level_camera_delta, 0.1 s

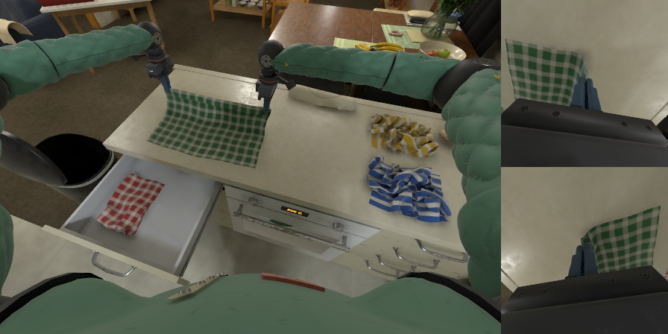R 65 546 664, -1 100 -3, -30 -3 -95, 3. L -368 547 805, -1 100 -3, 31 3 95, 3. Base. Head 0 55. Camera 1579, 0 82 57, 100 0 0

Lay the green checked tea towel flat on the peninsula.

R493501478496500501497 L491501477496500501499 B500500500
